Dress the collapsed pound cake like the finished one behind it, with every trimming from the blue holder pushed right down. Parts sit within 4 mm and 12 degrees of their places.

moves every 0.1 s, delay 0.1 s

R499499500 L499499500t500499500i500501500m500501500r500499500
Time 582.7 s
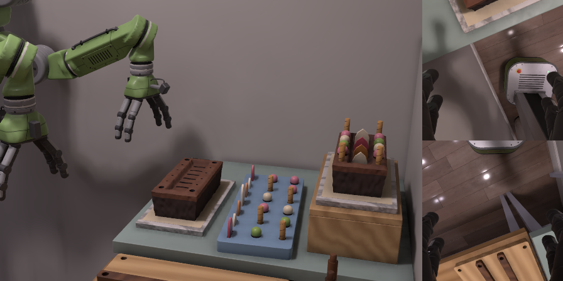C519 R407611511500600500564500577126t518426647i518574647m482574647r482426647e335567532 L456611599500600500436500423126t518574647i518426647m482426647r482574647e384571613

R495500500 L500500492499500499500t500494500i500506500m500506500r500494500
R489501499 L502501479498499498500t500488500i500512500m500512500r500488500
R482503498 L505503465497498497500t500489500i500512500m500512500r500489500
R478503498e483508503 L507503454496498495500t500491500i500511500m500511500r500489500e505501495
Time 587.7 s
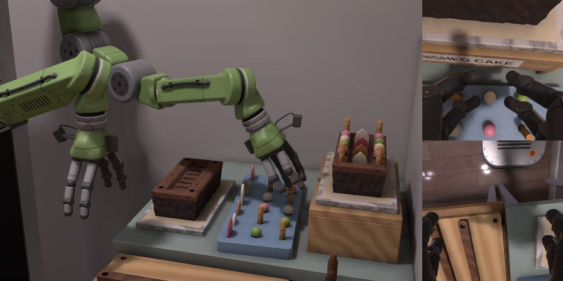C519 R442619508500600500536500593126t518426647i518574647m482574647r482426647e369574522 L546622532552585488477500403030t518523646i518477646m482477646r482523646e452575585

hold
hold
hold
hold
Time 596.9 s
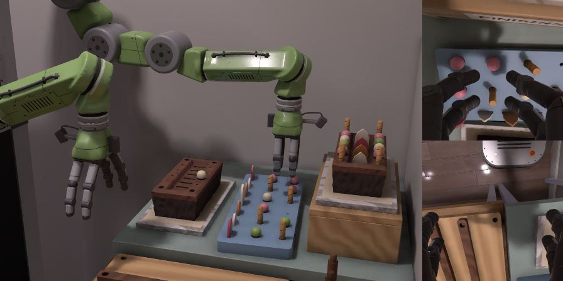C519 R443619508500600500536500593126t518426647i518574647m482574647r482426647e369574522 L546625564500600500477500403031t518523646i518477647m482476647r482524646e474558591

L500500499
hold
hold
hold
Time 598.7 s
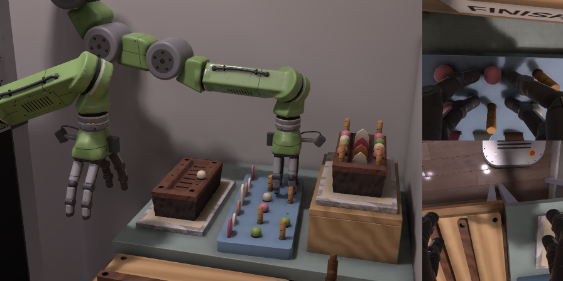C519 R443619508500600500536500593126t518426647i518574647m482574647r482426647e369574522 L546637564500600500477500403031t518523646i518477647m482476647r482524646e475562590

hold
hold
Lt500495500i500506500m500506500r500495500
Lt500489500i500511500m500511500r500490500
Lt500497500i500502499m500502499r500497500
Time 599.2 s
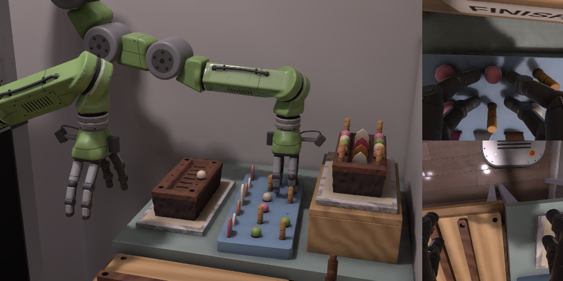C519 R443619508500600500536500593126t518426647i518574647m482574647r482426647e369574522 L546637564500600500477500403025t518521647i518479647m482479647r482522646e475562590

Lt500496498i500507497m500508497r500493498
Lt500495498i500509497m500508497r500493498
Lt500494498
L499493501
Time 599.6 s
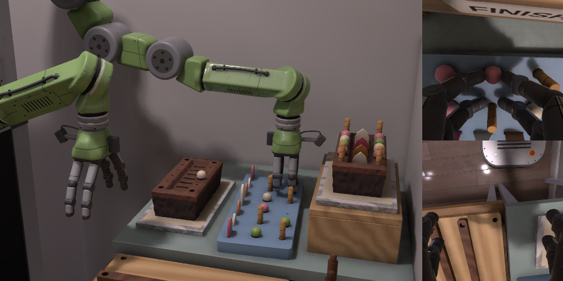C519 R443619508500600500536500593126t518426647i518574647m482574647r482426647e369574522 L547637564500600500477500403016t518516646i518484646m482489644r482512645e475562590

L500483501i500507498m500503499r500497499
L493473499t500494499i500508498
L480469496499500501500
L463470495498501501500e470506505
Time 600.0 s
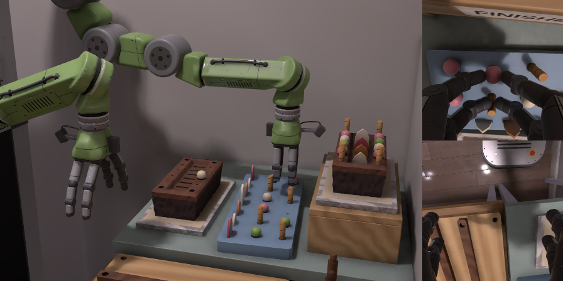C519 R443619508500600500536500593126t518426647i518574647m482574647r482426647e369574522 L545629564500600500477500403015t518516646i518485646m482492643r482510644e473560591

L448474496498502501500
L438479502499502501500
L434483509500502501500
L435486514501502501500e446508519
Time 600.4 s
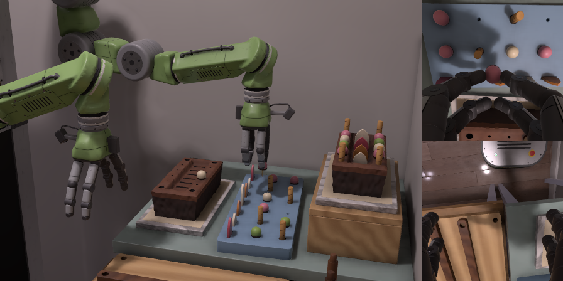C519 R443619508500600500536500593126t518426647i518574647m482574647r482426647e369574522 L524619563501600497475498403015t518516647i518484647m482492643r482510644e456564595

L438489517502502502500e450512519
L446492517502502502500e458513517
L457495515
L471499510501501501500
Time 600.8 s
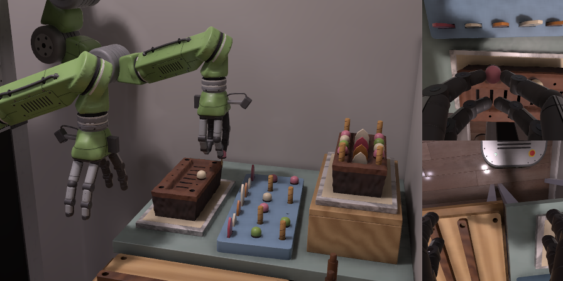C519 R443619508500600500536500593126t518426647i518574647m482574647r482426647e369574522 L501615570501600499472499404015t518516647i518484647m482492643r482510644e434569603

L486505505501501501500
L495507502
hold
L500501500
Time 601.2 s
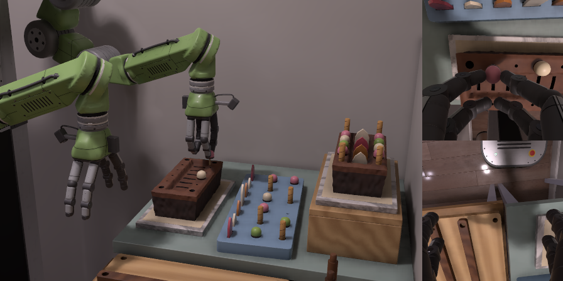C519 R443619508500600500536500593126t518426647i518574647m482574647r482426647e369574522 L495616572501600500471500404015t518516647i518484647m482492643r482510644e428570606

hold
hold
L499501500
L499502500
L499503500
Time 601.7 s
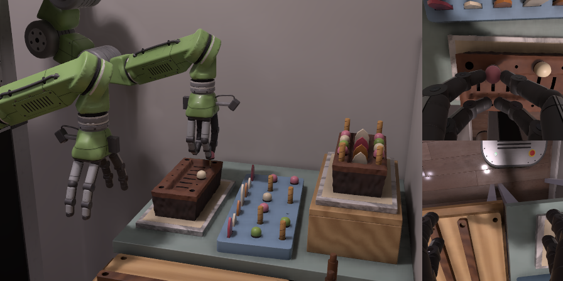C519 R443619508500600500536500593126t518426647i518574647m482574647r482426647e369574522 L496617571500600500471500404015t518516647i518484647m482492643r482510644e428570605

L499505500
L500509500
L500512500
L499512501
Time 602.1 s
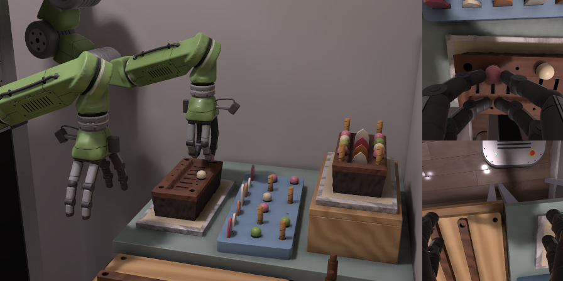C519 R443619508500600500536500593126t518426647i518574647m482574647r482426647e369574522 L496619571500600500471500404015t518516647i518484647m482492643r482510644e428571605

L499509501
hold
hold
hold
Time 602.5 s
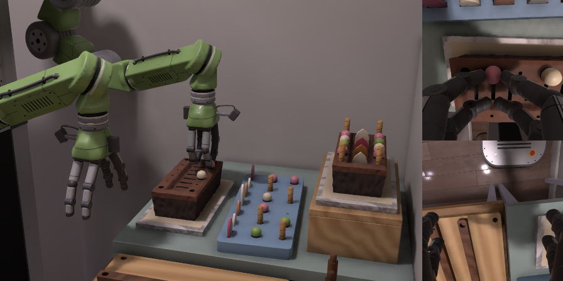C519 R443619508500600500536500593126t518426647i518574647m482574647r482426647e369574522 L496623571500600500471500404015t518516647i518485646m482492643r482510644e428573606

Lt500496498i500506498
Lt500499499i500502499
Lt500501500i500499500m500499500r500501500
Lt500501500m500498500r500502500
Lt500502500i500498500m500497500r500503500
Lt500502500i500497500m500497500r500503500
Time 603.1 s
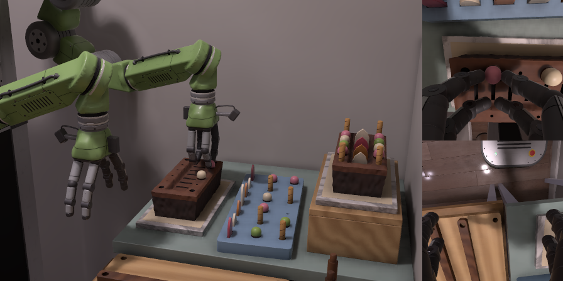C519 R443619508500600500536500593126t518426647i518574647m482574647r482426647e369574522 L496623571500600500471500404018t518517647i518483646m482491643r482511644e428573606

Lt500506500i500494500m500493501r500507501
Li500494500m500490502r500509502
Li500496500m500490502r500508502
Lm500493502r500506502
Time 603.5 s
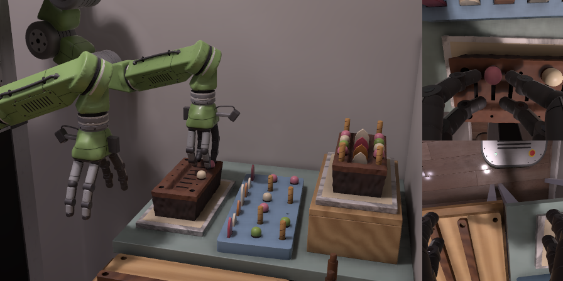C519 R443619508500600500536500593126t518426647i518574647m482574647r482426647e369574522 L496623571500600500471500404030t518523647i518477647m482483645r482518645e428573606

L499498500m500496501r500504501
L499490500m500497501
L500481498
L507482484499499497500
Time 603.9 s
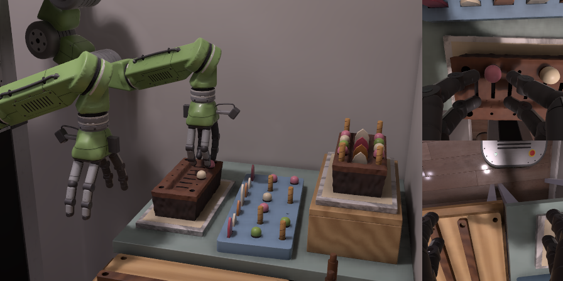C519 R443619508500600500536500593126t518426647i518574647m482574647r482426647e369574522 L496619571500600500471500404031t518524647i518476647m482477646r482523646e428571605

L516487467498499493500
L523495452497499490500
L527499444496499487500
L528503440495498486500
